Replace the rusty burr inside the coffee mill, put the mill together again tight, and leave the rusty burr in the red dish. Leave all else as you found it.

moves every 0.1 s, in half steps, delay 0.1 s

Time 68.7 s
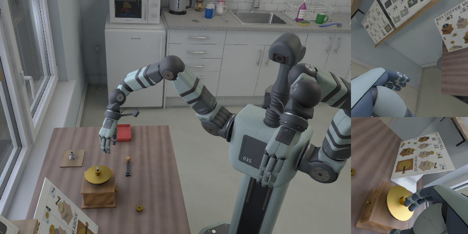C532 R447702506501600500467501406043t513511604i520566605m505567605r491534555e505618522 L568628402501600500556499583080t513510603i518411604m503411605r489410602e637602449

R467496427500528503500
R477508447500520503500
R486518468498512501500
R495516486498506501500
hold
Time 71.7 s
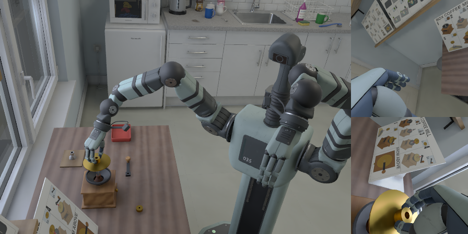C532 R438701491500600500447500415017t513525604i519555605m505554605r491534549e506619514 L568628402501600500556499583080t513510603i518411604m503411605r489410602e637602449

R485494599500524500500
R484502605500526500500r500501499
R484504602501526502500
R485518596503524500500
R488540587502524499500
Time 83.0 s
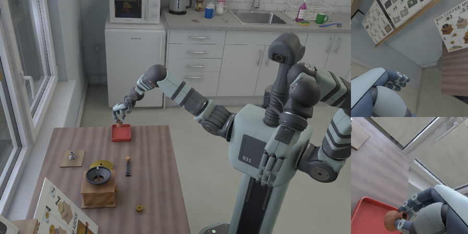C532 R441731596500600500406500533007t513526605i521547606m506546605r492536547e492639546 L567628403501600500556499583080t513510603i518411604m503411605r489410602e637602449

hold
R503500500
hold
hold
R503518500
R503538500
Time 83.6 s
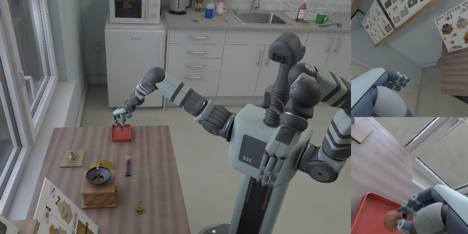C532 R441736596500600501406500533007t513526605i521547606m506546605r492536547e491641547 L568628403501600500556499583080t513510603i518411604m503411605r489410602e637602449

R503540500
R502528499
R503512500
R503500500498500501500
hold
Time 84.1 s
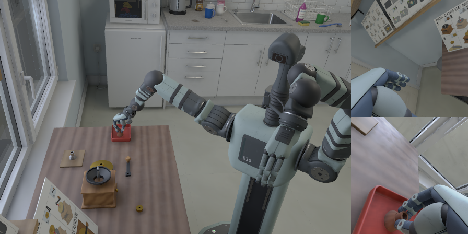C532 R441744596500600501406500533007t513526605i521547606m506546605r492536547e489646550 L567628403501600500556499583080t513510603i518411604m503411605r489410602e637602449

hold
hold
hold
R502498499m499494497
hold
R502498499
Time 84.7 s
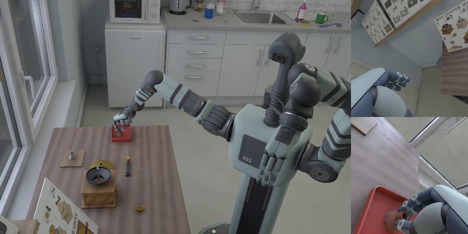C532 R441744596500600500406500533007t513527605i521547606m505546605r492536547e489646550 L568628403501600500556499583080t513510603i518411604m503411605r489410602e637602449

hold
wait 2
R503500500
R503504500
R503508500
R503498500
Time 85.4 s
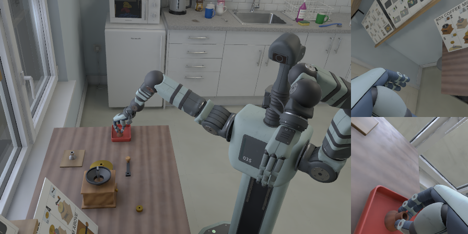C532 R441745596500600500406500533007t513526605i521547606m505546605r492536547e489646550 L568628402501600500556499583080t513510603i518411604m503411605r489410602e637602449

hold
hold
hold
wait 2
R503498500500498500500t502515495i497489496m500496498
Rt501506499i499496499m500498500
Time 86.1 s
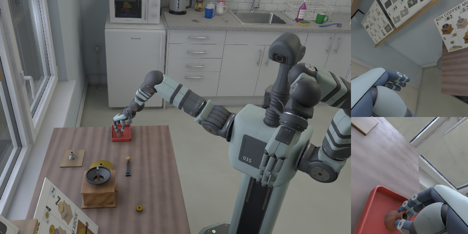C532 R441744596500600500406500533007t513526605i521547606m505546605r492536547e489646550 L568628403501600500556499583080t513510603i518411604m503411605r489410602e637602449

Rt500499500i499500500m500501500
Ri499501500
hold
R503494500500498500500i500499500
R499468498t501500500i500500499m500501500
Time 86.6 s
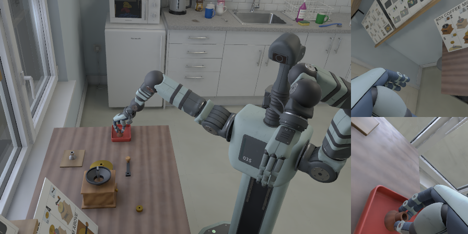C532 R441744596500600500405500533011t513524605i521549606m505547605r492536547e489647550 L568628403501600500556499583080t513510603i518411604m503411605r489410602e637602449

R493440490t500496500i500504499m500505500
R476432468t500493499i500511498m500511499r500498504
R457442447500496500500t499491499i499513499m500513500r500499504
R441468432500494500500t500493500i499510500m500511500r500499504
R433490425500494500500t500496500r500499504
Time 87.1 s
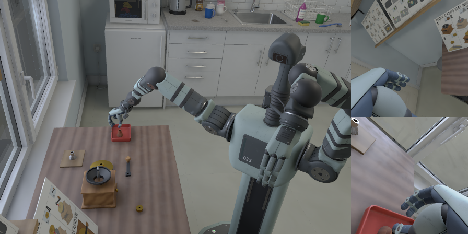C532 R436732590500600500405500531026t513518604i521558605m505557605r492535550e491639543 L568628402501600500556499583080t513510603i518411604m503411605r489410602e637602449

R432498423500494500500t500499500r500499504
R431498422500494500500t500501500
R433498421500494500500r500500502
R433498421500494500500
R433496421500492500500
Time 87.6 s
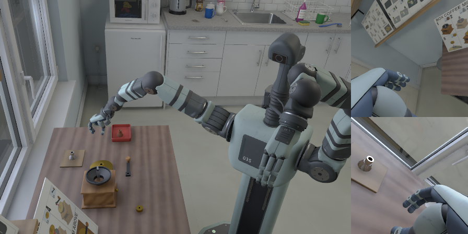C532 R417731569501600500403501525035t513515604i520562605m505563605r492534555e488641534 L567628403501600500556499583080t513510603i518411604m503411605r489410602e637602449

R434498422
R437498427501494502500
R442498433500494503500
R456498448498496501500
R471498464
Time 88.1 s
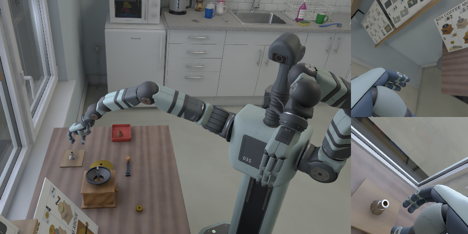C532 R399731548500600500402500519034t513516604i520562605m505563605r492534556e484649528 L567628402501600500556499583080t513510603i518411604m503411605r489410602e638602449

R487496482500498500500
hold
hold
hold
hold
R501526502500500503500
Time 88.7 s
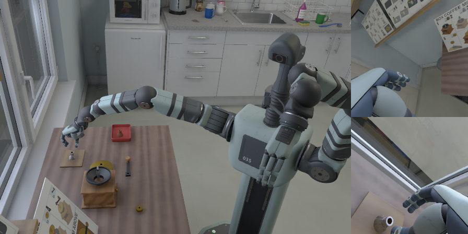C532 R395731543501600500402501518034t513516604i520562605m505563605r492534556e483653527 L568628403501600500556499583080t513510603i518411604m503411605r489410602e638602449

R498552504t500505500i500497500m500498500r500500499
R499556506t500501500i500499500m500499500r500499500
R502544503t500504500i500496500m500496500
R504524502t499504500i500495500m500496500
R504504499500498503500i500495500m500496500
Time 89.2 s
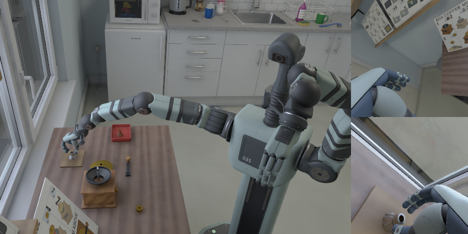C532 R394742544500600500402500518030t513518604i520560605m505561605r492533555e481661528 L567628403501600500556499583080t513510603i518411604m503411605r489410602e637602449

R503496498t500504500i500495500m500496500r500501500
R503498500500500500500t500504500i500495500m500496500
R503498500t500504500i500495500m500496500
R503498500500498500500t500504500i500495500m500496500
Rt500504500i500495500m500496500
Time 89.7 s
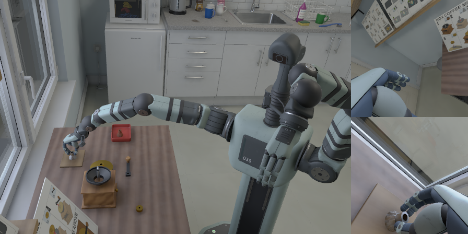C532 R394743544499600500402499518016t513525604i520552605m505555605r492534555e481661528 L568628403501600500556499583080t513510603i518411604m503411605r489410602e638602449

Rt500504500i500495500m500496500
Rt500499500i500499500m500496501
Rm500498500
Rt501508498i499495499m500498499r500500499
Rt501516495i498492497m500497497r500500497
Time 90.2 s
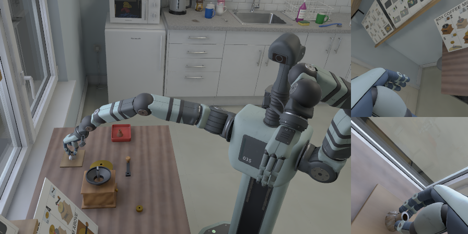C532 R394743544499600500401499517012t512525605i521549606m505550606r492534556e481661528 L568628403501600500556499583080t513510603i518411604m503411605r489410602e638602449

R503492500
R503468500m500495498
R503438500t502512497r500500498
R504412499i498492498r500500498
R504400499t503513496i498491497m500493497r500500498
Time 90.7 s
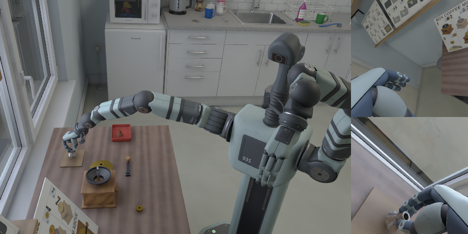C532 R394737544499600500401499517008t511528604i520548606m505551605r492534552e482657528 L567628403501600500556499583080t513510603i518411604m503411605r489410602e638602449

R508396494t504515495r500500498
R513398488t504517494i498490496m499492496r500500498
R521404474r500500498
R533414460r500501498
R546430445500490500500m500493497
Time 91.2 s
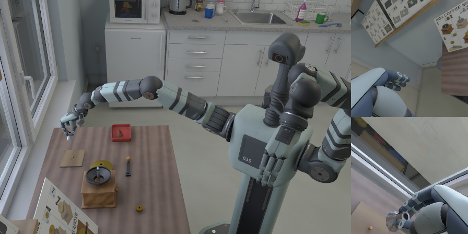C532 R396711541499600500401499517008t512528604i520548606m505550605r492534549e488639526 L568628403501600500556499583080t513510603i518411604m503411605r489410602e638602449

R557446432499482498500
R563466427500478497500e545450453
R565480423502478499500r500501499e544460449
R565488421500482500500e545464451
R565488421499484498500e546468455
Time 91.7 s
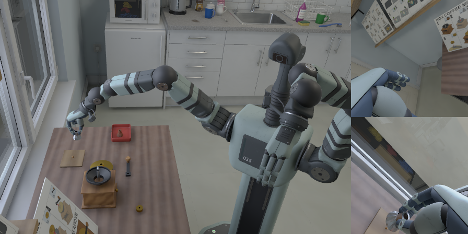C532 R411699523499600500400499502008t512528604i520548606m505550605r492535548e501624514 L568628403501600500556499583080t513510603i518411604m503411605r489410602e637602449

R567488422499482498500
R567490422500482500500
R564490422500484500500
R564490422499484498500
R559496428499484498500
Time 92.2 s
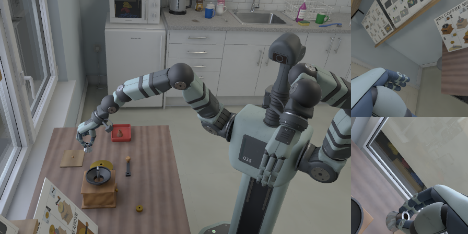C532 R428697502500600500401500486008t512528604i520548606m505550605r492536547e515616502 L568628403501600500556499583080t513510603i518411604m503411605r489410602e637602449

R553508440500486500500
R532522463500492500500
R515530486
R504520499
R503506500
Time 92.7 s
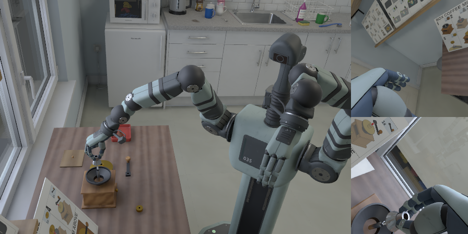C532 R438700489500600500403500477008t512528604i520548606m505550605r492536547e521615496 L568628402501600500556499583080t513510603i518411604m503411605r489410602e637602449

hold
hold
hold
hold
R503500500
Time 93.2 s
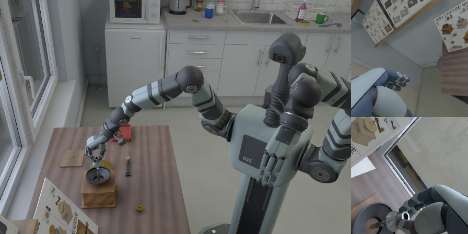C532 R439701489500600500403500477008t512528604i520548606m505550605r492536547e521615496 L568628402501600500556499583080t513510603i518411604m503411605r489410602e637602449

R504504502497500502500
R504508502495500504500
R504510502
R503510500
R503508500
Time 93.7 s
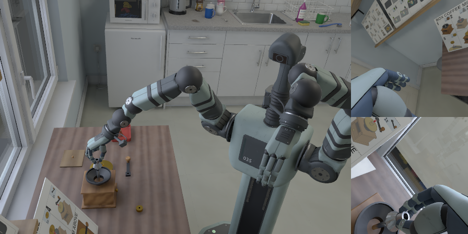C532 R439704489499600498403498477008t512528604i520548606m505550605r492536547e520615496 L568628403501600500556499583080t513510603i518411604m503411605r489410602e637602449

R503508500
R504510502
hold
R503500500
hold
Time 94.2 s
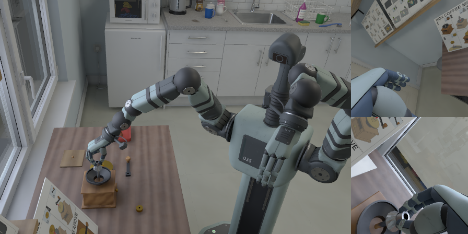C532 R439706489499600498403498477008t512528604i520548606m505550605r492536547e519617496 L568628403501600500556499583080t513510603i518411604m503411605r489410602e637602449

hold
R503516500
R503538500500500503500
R504550502
R504550502
R503542500
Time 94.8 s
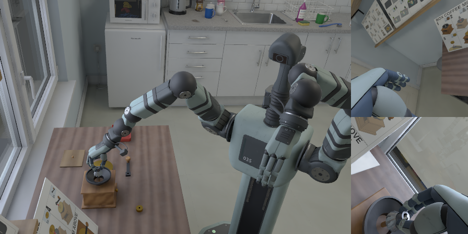C532 R439715489498600498403497477008t512528604i520548606m505550605r492536547e515620494 L568628402501600500556499583080t513510603i518411604m503411605r489410602e637602449

R503532500
R503524500
R504518502
R503510500
hold
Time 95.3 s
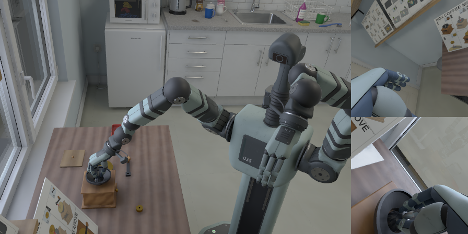C532 R439723489498600498403497477008t512528604i520548606m505550605r492536547e511624492 L568628403501600500556499583080t513510603i518411604m503411605r489410602e637602449

hold
R503498500500498500500t502513496i498492497m500494498
Rt501504499i499497499m500498499
Rt500499500i500501500m500501500
hold
Rt500499500i500501500m500501500
R503494500500498500500t500501500i500499500m500499500
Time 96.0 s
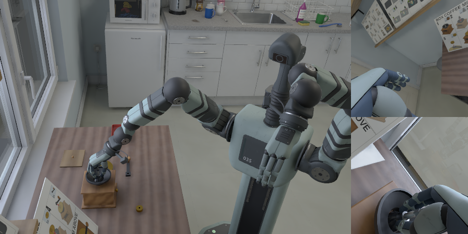C532 R439723489498600498403497476011t512526605i520550606m505551605r492536547e510625492 L568628403501600500556499583080t513510603i518411604m503411605r489410602e637602449

R503470500t500499500i500501500m500501500
R501440502t501495499i499506499m500506499r500500501
R503420500t501491500i499511499m500510500r500499504e539466508
R504416505t500490499i500512499m500511500r500498505e538468511
R498428524t500490500i500511500m500510501r500498506
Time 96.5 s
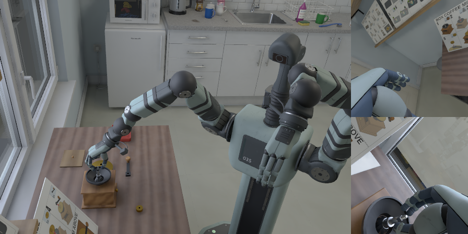C532 R439710489498600498403497475025t513520604i520557605m505559605r492535549e516619494 L568628403501600500556499583080t513510603i518411604m503411605r489410602e637602449

R490446550t500494500m500506500
R486474578500500497500m500502500r500500503
R482494599i500501500
R480506606502500499500
R481514604503500498500r500500501
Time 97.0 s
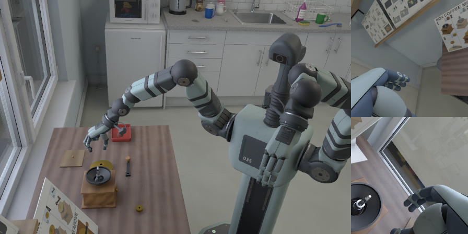C532 R435702507499600498403498475041t512513604i520566605m505566605r492534555e516614505 L568628403501600500556499583080t513510603i518411604m503411605r489410602e637602449

R485530596
R488552584502500499500
R491576562
R495592539
R499596518
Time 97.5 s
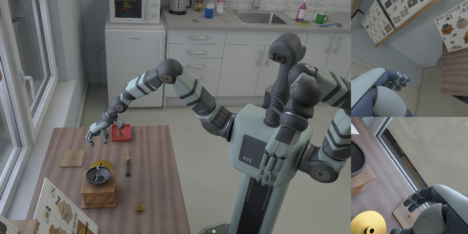C532 R431716528500600499403500475041t512513604i520566605m505566605r492534556e504620520 L568628403501600500556499583080t513510603i518411604m503411605r489410602e637602449

R502590506
R504570502
R504546502
R503522500
hold
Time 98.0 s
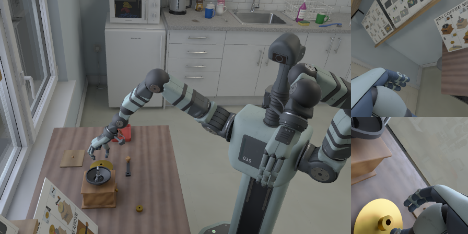C532 R431735530500600499403500475041t512513604i520566605m505566605r492534556e493632523 L568628402501600500556499583080t513510603i518411604m503411605r489410602e637602449

hold
hold
R504524499t500503500i500499500m500499500
R506550501503500500500t501510499i500496500m500496499r500500499
R504554502t500504500i500498500m500498500r499500500
R501542502t500499500r499500500
